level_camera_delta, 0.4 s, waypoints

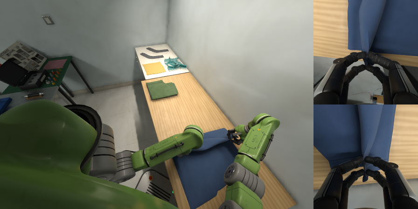R 517 705 269, -4 100 9, -26 -9 96, 0, tips 18 -9 144, 18 5 142, -18 7 143, -18 -9 144. L 132 663 187, -5 99 10, 30 11 -95, 0, tips 18 10 145, 18 -6 143, -18 -7 144, -18 8 144. Base. Camera 1604, 0 78 62, 100 0 0

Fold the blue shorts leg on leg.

R499499501t500519489i500475485m500472484r500529483 L499500500t500478488i500527483m500529482r500472483 B463453519
